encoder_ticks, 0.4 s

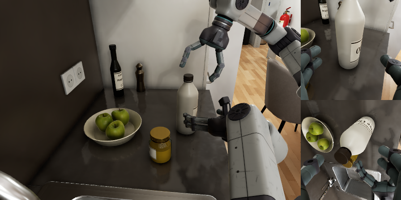R joints 23 106 28 109 -64 90 33, 485 -352 245, 41 17 -90, -91 12 -40, 94, tips 0 -56 146, 12 55 147, -12 55 146. L joints 108 18 -80 116 -137 42 -35, 466 -242 130, 40 -87 -29, -91 -42 -1, 103, tips 0 61 145, 12 -59 147, -12 -60 147. Torso joints 138. Camera 550 315 492, 14 -87 -48, -99 -13 -4
2312,3249,2364,3292,1317,3070,2426,94,0,-56,146,12,55,147,-12,55,146,3280,2251,1133,3367,494,2523,1655,103,0,61,145,12,-59,147,-12,-60,147,138

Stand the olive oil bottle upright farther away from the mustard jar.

2391,3043,2390,3392,1174,3130,1969,94,0,-56,145,12,55,147,-12,54,147,3280,2250,1133,3367,494,2523,1655,104,0,61,145,12,-59,147,-12,-60,147,138
